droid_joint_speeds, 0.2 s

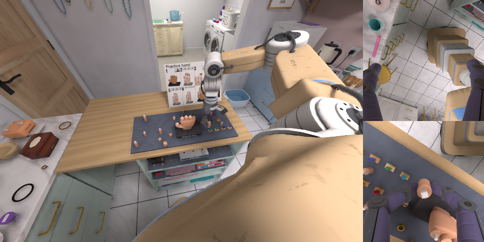R joints 105 63 -121 104 -78 7 40, 304 -440 124, -14 0 -99, 1 100 0, 15, tips 0 -15 146, 0 16 146. L joints 158 36 -124 113 -83 51 -117, 305 298 416, 0 0 -100, 0 -100 0, 126, tips 0 75 146, 0 -74 147. Torso joints 602. Base. Head -40 48. Camera 76 -52 620, 51 -43 -74, -65 -76 0

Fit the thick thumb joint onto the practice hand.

[0.42, -0.81, -0.30, -0.17, 0.11, 0.43, -0.36, 1.00, 0.000, 0.000, 0.000, 0.000, 0.000, 0.000, 0.04, -0.04, -0.01, -0.07, -0.05, 0.06, -0.08, 0.00, 0.000, 0.000, 0.000, 0.000, 0.000, 0.000, -0.021, 0.000, 0.000, 0.00, 0.00, 0.00]
